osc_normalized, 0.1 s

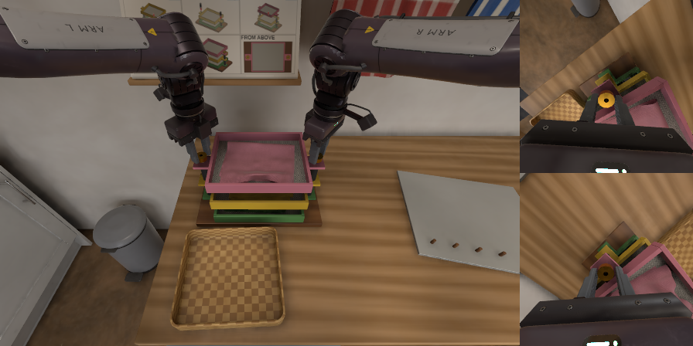R 573 -149 191, 1 0 -100, -77 64 -1, 32. L 573 153 191, 0 0 -100, 77 -64 0, 29. Base. Head 0 47. Camera 136 0 592, 68 0 -73, 0 -100 0

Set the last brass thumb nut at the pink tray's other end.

[0.000, 0.000, 0.000, 0.000, 0.000, 0.000, 0.23, 0.000, 0.000, 0.000, 0.000, 0.000, 0.000, 0.20, 0.000, 0.000, 0.000, 0.000, 0.000]
